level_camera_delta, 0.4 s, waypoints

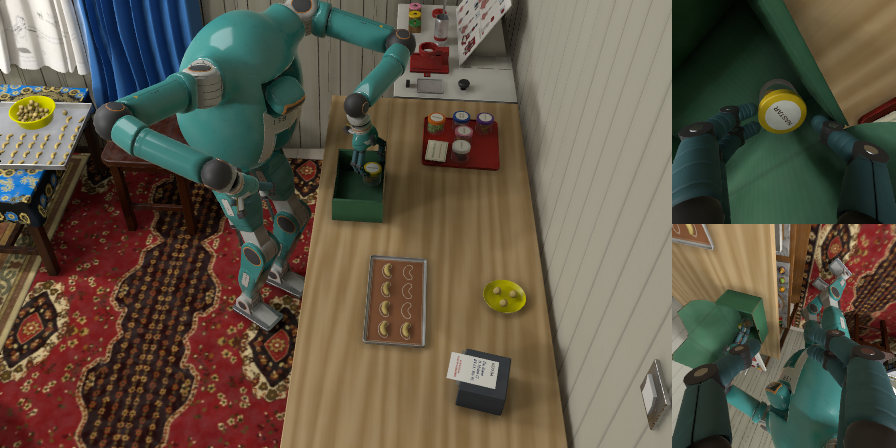R -204 1320 1394, 31 79 53, -93 35 3, 52, tips 0 -35 146, 12 34 147, -12 34 147. L 108 1502 1725, 23 97 1, 70 -18 69, 58, tips 0 40 146, 12 -37 146, -12 -34 146. Base. Camera 1573, 0 71 70, 100 0 0

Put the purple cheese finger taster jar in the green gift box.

R500500500500500500501t500500500i500501500m500501500 L478423558506521505501t500499500i500500500m500497500
